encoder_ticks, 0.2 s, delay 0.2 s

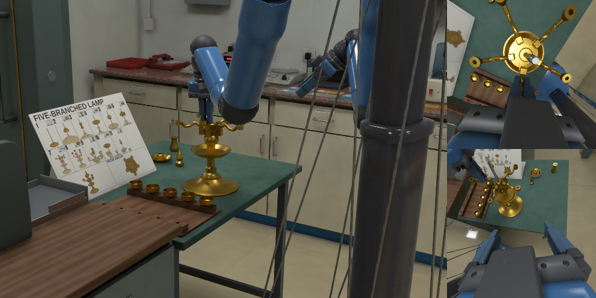R joints 45 -9 139 48 -110 -54, 384 -301 323, 58 40 -71, 56 -83 0, 94. L joints -26 24 92 6 -108 -30, 535 -29 245, 9 -15 -98, -85 -53 0, 9. Torso joints 729. Base. Camera -761 1186 673, 68 -68 -28, -70 -71 2
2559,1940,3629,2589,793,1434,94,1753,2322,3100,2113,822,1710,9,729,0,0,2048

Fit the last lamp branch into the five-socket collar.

2560,1940,3629,2589,793,1434,94,1753,2315,3090,2113,839,1708,0,729,0,0,2048
